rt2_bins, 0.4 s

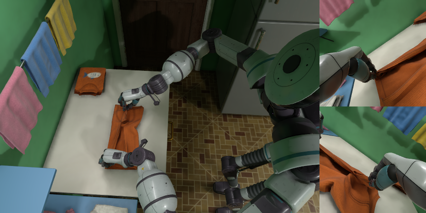R 771 -266 861, 37 3 -93, 92 10 37, 0, tips 21 46 154, 31 61 155, 7 62 154. L 817 57 829, 35 -4 -94, -93 9 -35, 0, tips 20 -50 154, 30 -66 155, 5 -64 155. Base. Camera 559 520 1963, 1 -59 -81, -100 -4 1

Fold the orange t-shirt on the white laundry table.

0 127 128 127 129 126 129 255 128 128 128 128 128 128 128 128 128 128 128 128 128 127 128 254 128 128 128 128 128 128 128 128 128 128 128 128
